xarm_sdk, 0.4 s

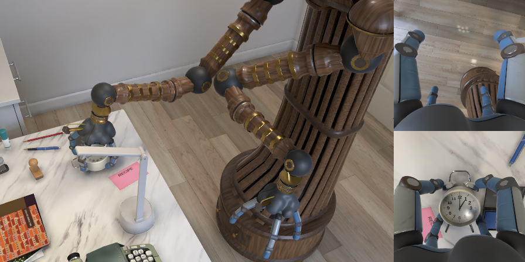R 883 -114 36, 26 1 -97, -67 -72 -19, 109, tips 0 -62 178, 63 0 178, 0 68 179, -66 -1 179. L 456 406 18, 26 5 -96, 81 -56 19, 195, tips 0 110 179, 110 0 179, 0 -110 179, -110 0 179. Camera 1069 960 1183, -36 -63 -69, -89 46 6
right.set_servo_cartesian([883.0, -114.1, 35.7, -169.1, -10.5, -45.0])
right.set_gripper_position(476)
right.move_thumb(0.0, -61.5, 178.4)
right.move_index(62.6, 0.1, 178.4)
right.move_middle(0.3, 67.5, 178.8)
right.move_ring(-65.8, -0.6, 178.6)
left.set_servo_cartesian([455.6, 405.6, 17.9, 169.1, -10.9, 57.1])
left.set_gripper_position(850)
left.move_thumb(0.0, 109.8, 178.8)
left.move_index(109.9, 0.0, 178.8)
left.move_middle(0.0, -109.8, 178.8)
left.move_ring(-109.9, 0.0, 178.8)

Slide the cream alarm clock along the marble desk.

right.set_servo_cartesian([884.3, -114.4, 36.6, -169.4, -10.3, -44.9])
right.set_gripper_position(411)
right.move_thumb(0.0, -47.5, 175.7)
right.move_index(40.6, -0.1, 173.8)
right.move_middle(-0.4, 43.3, 174.7)
right.move_ring(-43.8, 1.9, 174.6)
left.set_servo_cartesian([455.4, 405.4, 18.0, 169.1, -10.9, 57.1])
